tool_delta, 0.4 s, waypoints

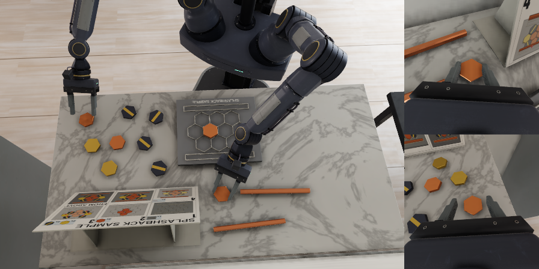R -424 1038 505, -4 64 -77, -100 0 6, 67. L 79 1069 218, -34 63 -70, -90 0 43, 49. Base. Camera 1091, 1 93 37, 100 -1 0

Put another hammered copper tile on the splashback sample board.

R500500500 L521500481498500501490 B500500500
